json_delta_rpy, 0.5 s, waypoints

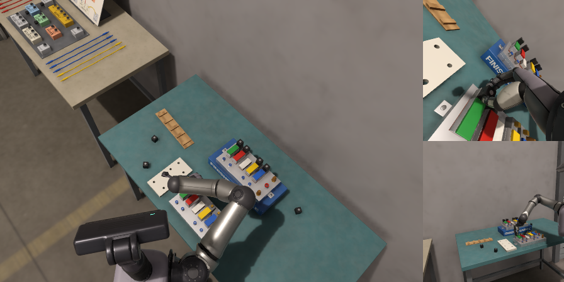R 469 -137 933, 3 1 -100, 66 -75 1, 18, tips 12 23 104, 20 53 106, 5 53 105, -8 36 47. Base. Camera -130 -182 2323, 51 -2 -86, 2 -100 4

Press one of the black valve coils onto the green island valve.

{"arm": {"position": {"x": -0.8, "y": -0.3, "z": 1.6}, "rotation": {"roll": -0.1, "pitch": 0.8, "yaw": 0.5}, "grip": 0.04, "thumb": {"thumb_x": 5.5, "thumb_y": 34.4, "thumb_z": -16.0}, "index": {"index_x": -3.2, "index_y": -18.9, "index_z": -7.9}, "middle": {"middle_x": -1.3, "middle_y": -15.9, "middle_z": -7.8}, "ring": {"ring_x": 0.0, "ring_y": 0.0, "ring_z": -0.1}}, "base": {"forward": -0.6, "left": -0.4, "turn_left": 0.0}}
